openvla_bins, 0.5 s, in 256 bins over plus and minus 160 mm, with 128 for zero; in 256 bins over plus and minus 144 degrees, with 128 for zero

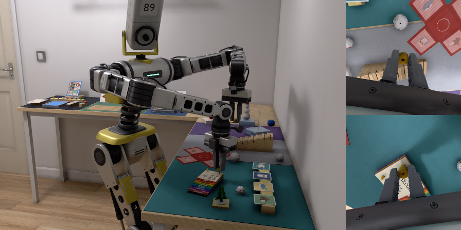R 168 187 1169, 0 97 24, 67 18 -72, 17. L 259 14 1342, 0 97 24, -85 -13 52, 17. Base. Camera 512, 0 -97 -24

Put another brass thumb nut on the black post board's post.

129 134 131 128 128 128 20 128 128 128 128 128 128 19 128 128 128
